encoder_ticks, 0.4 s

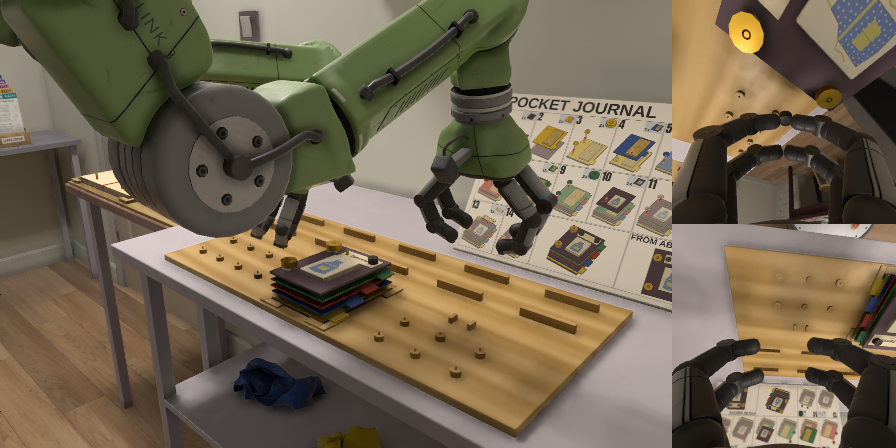R joints 5 -26 43 96 137 129 32, 437 -217 951, 20 3 -98, -13 99 0, 46, tips 19 -31 130, 18 31 130, -18 31 131, -18 -30 131. L joints -23 -28 83 28 33 -123 101, 386 111 883, -18 26 -95, -81 -58 0, 9, tips 18 14 131, 18 -11 131, -18 -8 129, -18 8 129. Torso joints 821. Base. Camera -100 -529 1183, 66 68 -33, 71 -70 -2
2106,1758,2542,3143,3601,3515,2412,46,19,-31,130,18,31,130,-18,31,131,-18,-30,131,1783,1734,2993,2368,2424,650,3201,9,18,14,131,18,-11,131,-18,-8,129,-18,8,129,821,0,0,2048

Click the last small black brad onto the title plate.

2106,1755,2543,3146,3601,3515,2412,46,18,-31,130,18,31,130,-18,31,131,-18,-30,131,1735,1986,2868,2244,2436,645,3221,0,18,11,130,18,-8,130,-18,-8,129,-18,8,129,821,0,0,2048
